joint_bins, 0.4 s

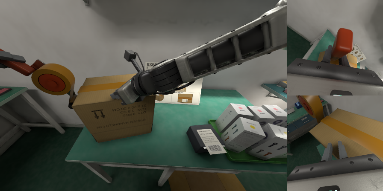R joints 124 20 -119 121 -136 23 81, 402 101 303, 39 73 -56, 88 -47 1, 20. L joints 139 101 -105 119 -88 67 49, 426 406 414, 81 -20 -54, 17 -81 56, 22. Torso joints 425. Base. Head 0 40. Camera 124 0 528, 77 0 -64, 0 -100 0

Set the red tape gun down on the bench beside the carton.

163 124 119 126 161 108 124 139 129 129 128 129 126 129 129 1 128 128 128 128 128 128
